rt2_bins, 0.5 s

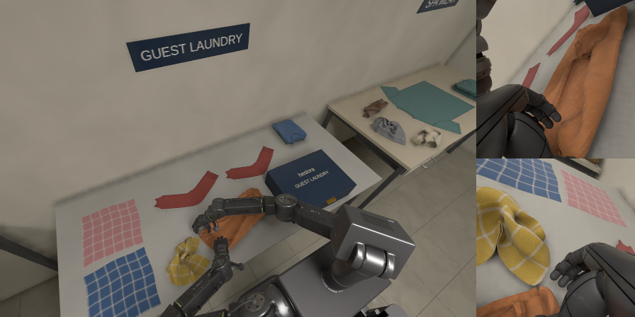R 498 224 51, -21 0 -98, 52 85 -11, 44, tips 13 11 104, 18 67 105, 3 67 105, -10 68 102, -23 69 92. L 377 169 52, 16 -7 -98, -90 40 -18, 44, tips 13 -11 104, 18 -67 105, 3 -67 105, -11 -68 102, -23 -70 92. Base. Camera 86 314 1116, 54 -34 -77, -49 -87 5

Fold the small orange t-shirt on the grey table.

0 128 129 128 127 129 128 118 128 128 128 128 128 128 128 128 128 128 128 128 128 128 128 129 128 127 128 128 128 118 128 128 128 128 128 128 128 128 128 128 128 128 128 128 128 128 128 128
